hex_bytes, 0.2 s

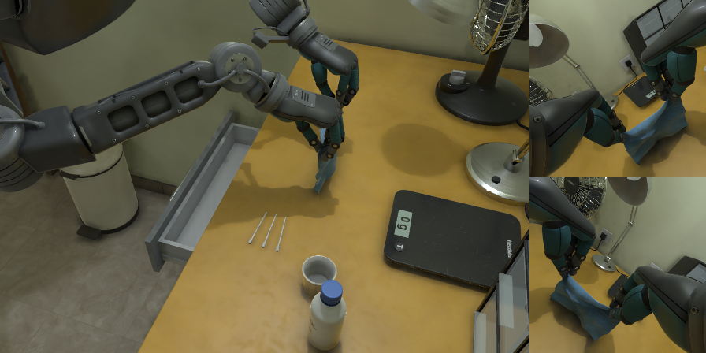R 104 543 616, 25 97 2, 96 -25 -12, 0, tips 15 38 125, 22 50 126, 4 49 126, -13 47 122. L 141 541 731, 20 97 -16, -87 25 43, 0, tips 13 -38 125, 22 -49 125, 5 -46 125, -12 -47 122. Base. Camera 1561, 0 71 70, 100 0 0

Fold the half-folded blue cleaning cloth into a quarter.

82A6A589A87380A80AFFF80080080080080080080080080080080080081A95C8947917F97FBFFF800800800800800800800800800800800800800800800
